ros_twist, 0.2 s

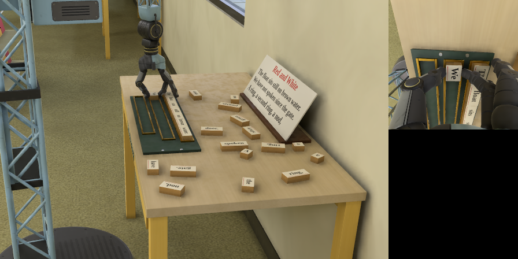R 469 355 37, 5 1 -100, 99 -16 4, 31, tips 0 -27 176, 30 95 176, 0 27 177, -30 95 177. Base. Camera -131 -1734 754, 33 87 -38, 94 -35 2

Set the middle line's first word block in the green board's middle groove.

twist: {linear: {x: -0.001, y: 0.000, z: -0.009}, angular: {x: 0.00, y: 0.00, z: 0.00}}
gripper: {position: 0.016}
thumb: {thumb_x: 0.000, thumb_y: 0.000, thumb_z: 0.000}
index: {index_x: 0.000, index_y: 0.000, index_z: 0.000}
middle: {middle_x: 0.000, middle_y: 0.000, middle_z: 0.000}
ring: {ring_x: 0.000, ring_y: 0.000, ring_z: 0.000}
cmd_vel: {linear: {x: 0.000, y: 0.000}, angular: {z: 0.00}}
